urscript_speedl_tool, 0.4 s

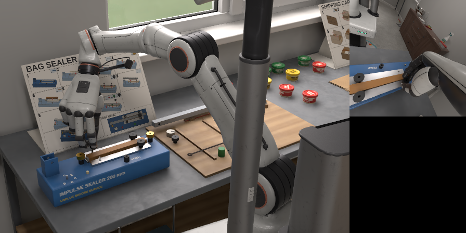R -241 773 1312, 0 100 -1, -18 0 -98, 15, tips 20 47 176, 34 83 178, 8 83 178, -14 61 79, -31 60 72. Base. Camera 887, 0 47 88, 100 -1 0

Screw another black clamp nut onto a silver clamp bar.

speedl(in_tool([0.001, 0.001, 0.016, 0.00, 0.00, 0.00]), a=5)
rq_move(254)
set_thumb([0.003, 0.002, -0.002])
set_index([0.000, 0.000, 0.000])
set_middle([0.000, 0.000, 0.000])
set_ring([0.000, 0.000, 0.000])
set_little([0.000, 0.000, 0.000])
set_base([0.000, 0.000, 0.000])
